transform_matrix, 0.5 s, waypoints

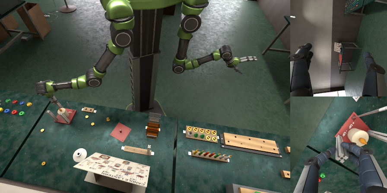R -73 -792 158, 2 1 -100, 98 20 2, 12, tips 0 -14 145, 12 14 146, -12 15 146. L 338 662 412, 49 86 -14, -7 -12 -99, 126, tips 0 75 145, 12 -74 147, -12 -74 147. Base. Camera 818 -401 1176, -53 24 -81, 38 92 3
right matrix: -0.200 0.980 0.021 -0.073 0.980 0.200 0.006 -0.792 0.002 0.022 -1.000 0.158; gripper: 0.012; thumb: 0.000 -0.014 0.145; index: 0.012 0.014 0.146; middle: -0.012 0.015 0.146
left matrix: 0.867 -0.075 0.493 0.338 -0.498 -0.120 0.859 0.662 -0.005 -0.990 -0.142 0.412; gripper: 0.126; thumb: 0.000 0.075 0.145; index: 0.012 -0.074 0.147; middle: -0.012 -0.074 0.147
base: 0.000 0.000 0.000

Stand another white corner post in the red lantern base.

right matrix: -0.201 0.979 0.020 -0.073 0.980 0.201 0.002 -0.793 -0.002 0.020 -1.000 0.133; gripper: 0.000; thumb: 0.000 -0.009 0.143; index: 0.012 0.011 0.145; middle: -0.012 0.010 0.144
left matrix: 0.867 -0.075 0.493 0.338 -0.498 -0.122 0.858 0.662 -0.004 -0.990 -0.143 0.412
